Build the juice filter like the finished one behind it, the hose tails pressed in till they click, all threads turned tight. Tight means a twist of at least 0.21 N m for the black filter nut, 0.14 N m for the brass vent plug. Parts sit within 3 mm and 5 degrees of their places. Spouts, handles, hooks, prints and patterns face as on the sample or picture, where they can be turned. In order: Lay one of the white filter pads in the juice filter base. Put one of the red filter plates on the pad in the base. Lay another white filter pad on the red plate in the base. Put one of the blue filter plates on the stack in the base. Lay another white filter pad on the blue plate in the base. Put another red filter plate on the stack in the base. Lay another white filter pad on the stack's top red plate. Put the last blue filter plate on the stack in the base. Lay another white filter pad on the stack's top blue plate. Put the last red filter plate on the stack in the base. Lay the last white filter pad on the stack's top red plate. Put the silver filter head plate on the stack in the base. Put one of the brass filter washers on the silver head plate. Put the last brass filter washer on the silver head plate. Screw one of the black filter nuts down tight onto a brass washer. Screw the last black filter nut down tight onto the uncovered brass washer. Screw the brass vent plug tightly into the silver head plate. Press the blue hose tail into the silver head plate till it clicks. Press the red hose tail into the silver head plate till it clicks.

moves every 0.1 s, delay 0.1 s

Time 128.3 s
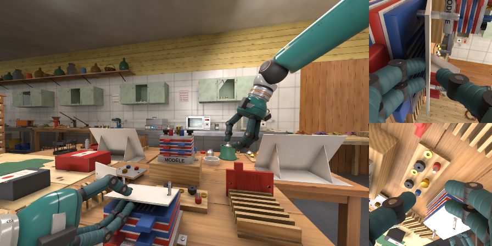C501 R542516349457589512525525407030t500476645i512523647m488523647e593439275 L471540313546523586508403522011t500515645i512486646m488486647e386478268 E501501

R533528518484527507500 L492500482
R525520513488520505500 L492498483
R515514507493512504500 L494498485
R507507503497506502500 L496499491t500501500
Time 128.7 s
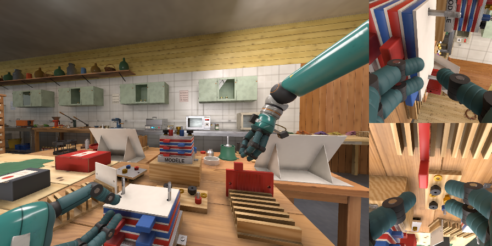C501 R555527357452587509486503401030t500476645i512523647m488523647e593454281 L467540306546523586508403522012t500515645i512485646m488485647e382479265 E501501

R503503501
hold
hold
R499500500500500500500
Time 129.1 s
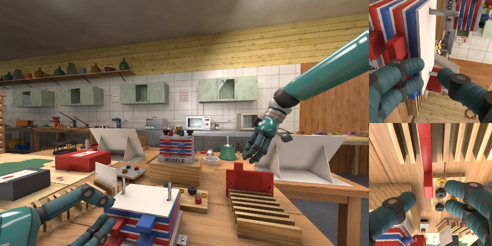C501 R557529358451587509481500402030t500476645i512523647m488523647e593456281 L466540304546523586508403522013t500516645i512485646m488485647e381479264 E501501

hold
R499500501 L499499500t500505500i500495500m500495500
R496505502 L496494501502503503500t500508500i500492500m500492500
R493510503t500504500i500496500m500496500 L491487503505506507500
R490515503t500504499i500497499m500496499 L484478506508511513500
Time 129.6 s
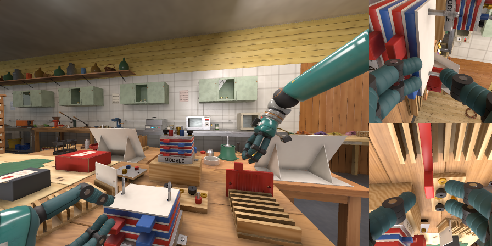C501 R556530359451587509481500402030t500476645i512523647m488523647e592457282 L466539304547523585510403521021t500520645i512482646m488482647e380478263 E501501

R489517503t500516494i500488496m500487496 L479470509511516518500i500498500e474458457
R490517502t500504499i500497499m500496499 L477467509512519523500e475458447
R492514502t500510497i500491498m500491498 L476469509512519526500
R495508501t500493503i500500502m500504502 L477472509512519528500
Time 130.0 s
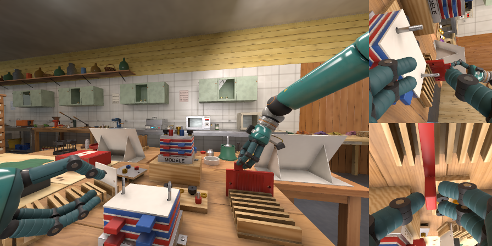C501 R552536360451586509481500402011t500486642i512515644m488514644e590461284 L458528308559524577537407501029t500524645i512477647m488477647e371462247 E501501

Ri500500502 L478476509511518529500
Rt500503500i500499500m500498500 L479479508511517530500
Rt500521491i500487494m500484494 L481481508511517530500
Rt500533482i500477488m500474488 L482483508512516530500
